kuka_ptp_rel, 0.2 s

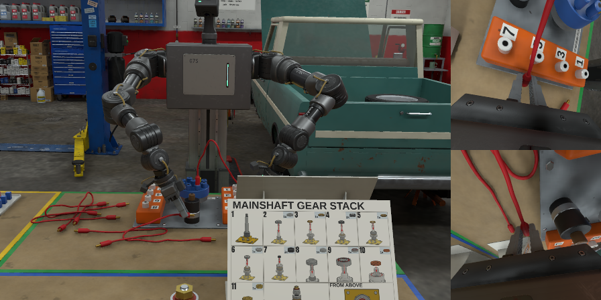R joints 70 15 -89 55 -59 9 36, 615 -84 81, -1 45 -89, -100 -2 0, 15. L joints 82 33 -125 93 -28 16 -115, 468 159 69, -16 -52 -84, -98 -2 20, 15. Torso joints 923. Base. Camera 2073 -22 697, -96 5 -26, 4 100 2

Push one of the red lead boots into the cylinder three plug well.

R: PTP_REL {A1 2.48, A2 4.02, A3 2.60, A4 7.18, A5 -3.37, A6 -1.02, A7 2.62}
R: GRIP(0.1)
L: GRIP(0.2)
